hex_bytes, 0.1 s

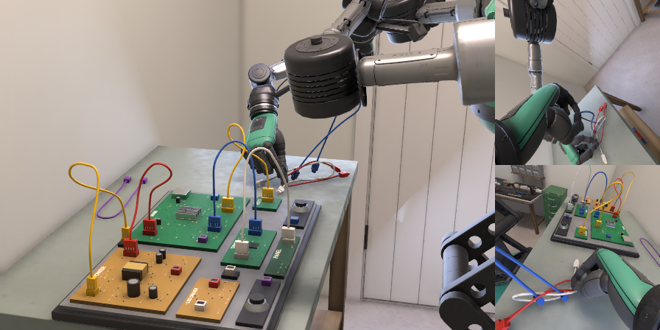R 74 497 1374, 38 91 -18, -42 0 -91, 0, tips 13 38 124, 17 47 124, 6 45 63, -11 43 56, -22 42 51. L 200 327 1376, -24 97 7, -30 0 -95, 0, tips 17 -40 107, 19 -52 108, 7 -44 65, -10 -42 59, -22 -40 53. Base. Camera 514, 0 32 95, 100 0 0

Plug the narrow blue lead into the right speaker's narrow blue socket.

800800800800800800FFF800800800800800800800800800800800800800800800800800800800800800FFF800800800800800800800800800800800800800800800800800800
